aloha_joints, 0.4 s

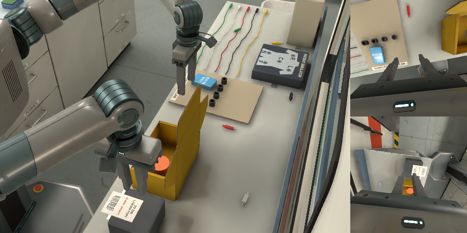R joints 118 42 -99 87 -67 97 -36, 633 -268 247, 2 9 -100, -99 14 0, 26. L joints 115 42 -112 96 108 -83 39, 627 267 117, 0 -1 -100, -19 -98 1, 73. Torso joints 638. Base. Camera 849 -760 956, -18 71 -69, 97 25 0
[2.009, 0.737, -1.952, 1.681, 1.885, -1.454, 0.676, 0.57, 2.065, 0.735, -1.725, 1.520, -1.168, 1.693, -0.634, 0.20, 0.638, 0.000, 0.000, 0.000]

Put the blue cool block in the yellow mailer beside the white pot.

[1.961, 0.860, -1.984, 1.532, 1.824, -1.471, 0.374, 0.57, 2.065, 0.735, -1.725, 1.520, -1.168, 1.693, -0.634, 0.20, 0.637, 0.000, 0.000, 0.000]
